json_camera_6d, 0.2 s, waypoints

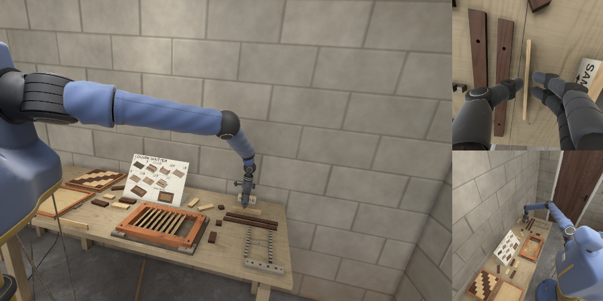R 122 350 1361, -9 94 34, 11 -33 94, 14, tips 0 -19 176, 15 17 178, -15 17 178. Base. Camera 790, 9 -95 -29
{"arm": {"position": [0.122, 0.350, 1.361], "rotation": [-0.990, -0.120, 0.078, 0.114, -0.330, 0.937], "gripper": 0.014, "thumb": [0.000, -0.019, 0.176], "index": [0.015, 0.017, 0.178], "middle": [-0.015, 0.017, 0.178]}, "base": [0.000, 0.000, 0.000]}

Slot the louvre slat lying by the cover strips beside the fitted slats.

{"arm": {"position": [0.122, 0.351, 1.362], "rotation": [-0.990, -0.122, 0.077, 0.114, -0.329, 0.938], "gripper": 0.014, "thumb": [0.000, -0.019, 0.176], "index": [0.015, 0.017, 0.178], "middle": [-0.015, 0.018, 0.178]}, "base": [0.000, 0.000, 0.000]}
